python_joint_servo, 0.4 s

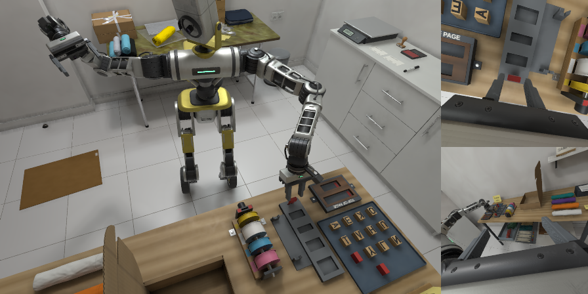R joints 117 127 -58 110 -35 87 -21, 200 -430 428, 77 56 -29, 55 -82 -13, 110. L joints 85 40 -88 74 -106 75 47, 602 272 81, 30 6 -95, 20 -98 0, 42. Torso joints 363. Base. Camera 1001 -72 854, -65 10 -75, 14 99 1
right.servo_j([2.048, 2.221, -1.012, 1.924, -0.609, 1.527, -0.361])
right.gripper.move(0.110)
left.servo_j([1.478, 0.705, -1.544, 1.286, -1.858, 1.303, 0.822])
left.gripper.move(0.042)
torso.move(0.363)
base.move(0.000, 0.000, 0.000)

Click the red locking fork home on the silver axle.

left.servo_j([1.438, 0.693, -1.552, 1.262, -1.869, 1.266, 0.825])
